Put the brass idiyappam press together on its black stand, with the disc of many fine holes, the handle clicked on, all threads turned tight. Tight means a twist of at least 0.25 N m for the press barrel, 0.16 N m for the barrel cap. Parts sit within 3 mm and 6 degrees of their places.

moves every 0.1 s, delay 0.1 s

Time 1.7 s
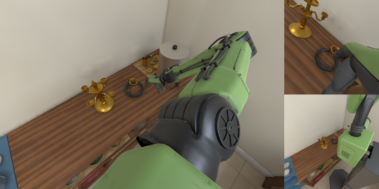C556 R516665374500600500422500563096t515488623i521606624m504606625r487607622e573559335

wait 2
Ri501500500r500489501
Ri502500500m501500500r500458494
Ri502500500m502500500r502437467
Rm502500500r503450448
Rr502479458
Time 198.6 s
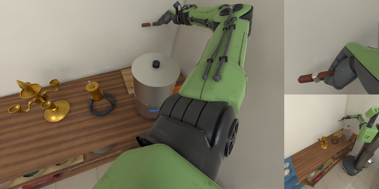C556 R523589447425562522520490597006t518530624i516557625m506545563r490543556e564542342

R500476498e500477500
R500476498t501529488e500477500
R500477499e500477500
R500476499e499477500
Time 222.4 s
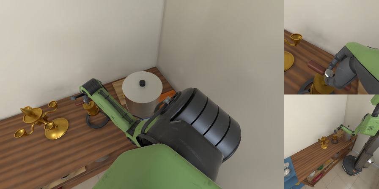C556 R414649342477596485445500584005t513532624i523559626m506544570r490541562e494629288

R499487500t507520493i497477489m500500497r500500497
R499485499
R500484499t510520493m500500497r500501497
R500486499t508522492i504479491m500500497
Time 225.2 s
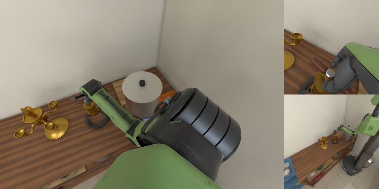C556 R413650342477596485445500584029t516516624i515576625m506544569r490542561e494629288

Rm500499505r500499504
hold
hold
hold
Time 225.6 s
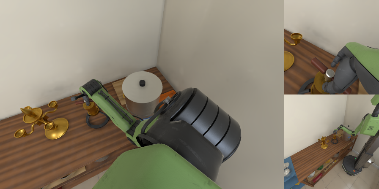C556 R413650342477596485445500584029t515516624i515577625m506543574r490541566e494629287

hold
R500499500
R500493499
R500486499500499500500
R500475499
R500465498501498499500
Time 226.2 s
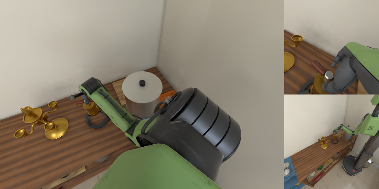C556 R414644342477596485445500583029t515516624i515577625m506543574r490541566e492628289

R503457494502495498500
R506453489502492496500
R507459487502492496500
R506469490502493497500
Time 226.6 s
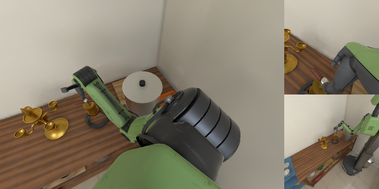C556 R416626338482597486437500578029t515516624i515577625m506543574r490541566e486625292

R503483494
hold
hold
R500500500
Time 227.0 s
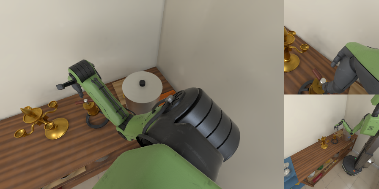C556 R417622337484598486435500576029t515516624i515577625m506543574r490541566e484624292

hold
hold
hold
hold
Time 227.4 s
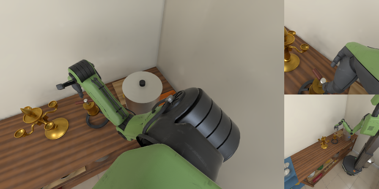C556 R417621337484598486435500576029t515516624i515577625m506543574r490541566e484623292

hold
hold
hold
hold
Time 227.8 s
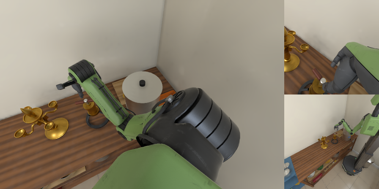C556 R417622337484598486435500576029t515516624i515577625m506543574r490541566e484623292

done
